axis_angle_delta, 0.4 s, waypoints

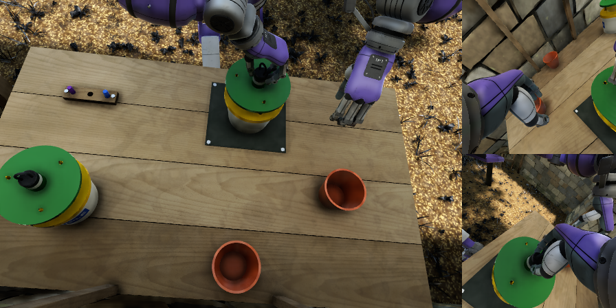R 390 -51 215, -2 -2 -100, 11 99 -2, 26, tips 15 26 124, 21 67 126, 4 66 125, -12 60 122. L 519 89 241, 0 0 -100, -90 44 0, 44, tips 15 -17 124, 21 -76 125, 4 -76 125, -12 -77 122. Base. Camera 781 -251 751, -34 15 -93, 19 98 9

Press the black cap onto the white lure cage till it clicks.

right position: -0.1 0.1 -1.7; rotation: -1.00 -0.08 -0.05 0.8; gripper: 1.1; thumb: 0.4 3.5 -1.4; index: -0.1 -2.4 -0.9; middle: 0.1 -1.2 -0.4; ring: 0.0 -0.1 0.0
left position: 0.0 0.0 0.0; gripper: 4.4; thumb: 0.0 0.0 0.0; index: 0.0 0.0 0.0; middle: 0.0 0.0 0.0; ring: 0.0 0.0 0.0
base: 0.0 0.0 0.0
